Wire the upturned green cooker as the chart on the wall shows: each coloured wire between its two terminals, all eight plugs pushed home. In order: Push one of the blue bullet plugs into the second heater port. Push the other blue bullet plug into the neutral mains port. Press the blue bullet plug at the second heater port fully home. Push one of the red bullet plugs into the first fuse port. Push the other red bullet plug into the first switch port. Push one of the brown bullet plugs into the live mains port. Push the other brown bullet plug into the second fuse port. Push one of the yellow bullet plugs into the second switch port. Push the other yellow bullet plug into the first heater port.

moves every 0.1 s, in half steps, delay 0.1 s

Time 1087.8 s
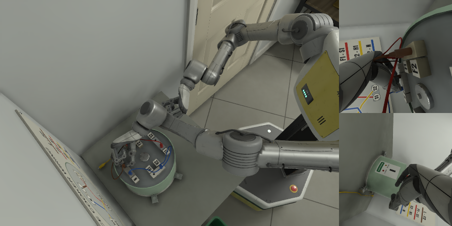C564 R492734363412538470533500405013t516530622i518572624m507547580r489543571e582725466 L455724304498555416600501498000t518460622i519440623m507452568r489454560e548661297

L501528496t505464478
L499502497t505463478i508532475
L501500498t505463478
Lt505463477
L501502496t505463477
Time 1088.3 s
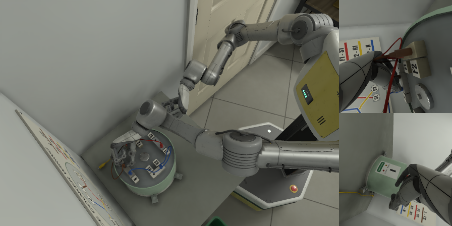C564 R491735363413538470533500405013t516530622i518572624m507547580r489543571e582725466 L455724304498555416600500498000t518460622i519440623m507452567r489454560e548661296

Lt505463477
Lt505463477
L501500496t505463477
L501498496t505463477
L501496496t505464477
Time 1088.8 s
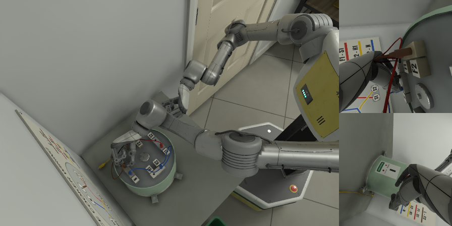C564 R491735363413538470533500405013t516530622i518572624m507547580r489543571e582725466 L455724304498555416600500498000t518459622i519440623m507452567r489454560e548660296

Lt505463477
Lt505463477
Lt505463477
Lt505464477
L503498499t505464477
Lt505464477
Lt505464477
Lt505464477
Lt505464477
Lt505464477
Lt505464477
Lt505464477
Rt500499500i500501500 Lt504468481i507529479
Rt499495500i499505500 Lt502486494i503513493
Rt499494500i499506500 Lt500501500i500500501
Li499499500
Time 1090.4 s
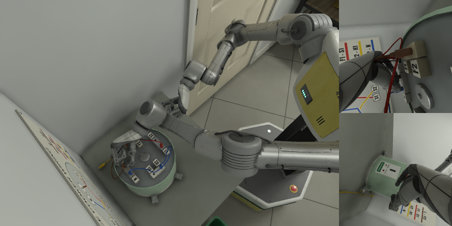C564 R491735363413538470533500405019t516526622i517576624m507547580r489543571e583725466 L455724304498555416600500498000t518460622i521439623m507452567r489454560e548660296

Lt500501500
Li499499499
Lt500501500i500498500
Lt499506500i499493500m500501503r500501502
Lt499510499i499489500m500501506r500501505
Lt499508499i499493500m500500507r500503507
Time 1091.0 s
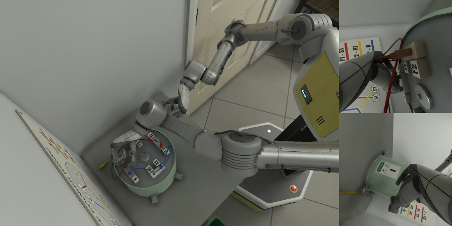C564 R491735363413538470533500405022t515524622i517578624m507547580r489543571e583725466 L455724304498555416600500498006t517465622i518434623m507452569r489454562e548660296

Lt500503500m500500507r500502507
Li500501501m500500506r500501505
Lm500501505r500500503
Lr500500502
hold
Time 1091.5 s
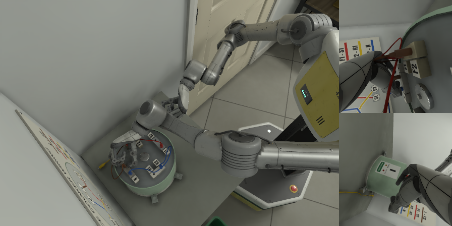C564 R491735363413538470533500405022t515524622i517578624m507547580r489543571e583725466 L455724304498555416600500498013t516470622i518429624m507453580r489457571e548660296

Le503516499
Le501526496
R503498499 Le502532494
R506502502500502500500 L502484505500502500500
R511506510501506498500 L503464516503502499500
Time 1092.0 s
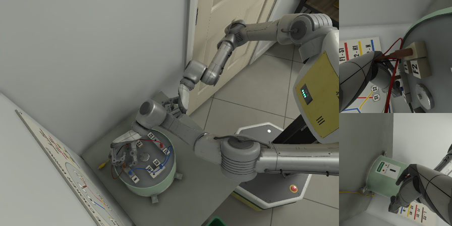C564 R491735363412538470532500405022t515524622i517578624m507547580r489543571e583726466 L455723305498555417600500497013t516470622i518429624m507453580r489457571e548663294

R519510518501510498500 L500440536508504496500
R525514524501512496500 L497428554511506493500
R527516527499514496500 L493426566513508494500
R527518527499514496500 L492432574515510495500
R527520525501514496500 L494442581515510493500
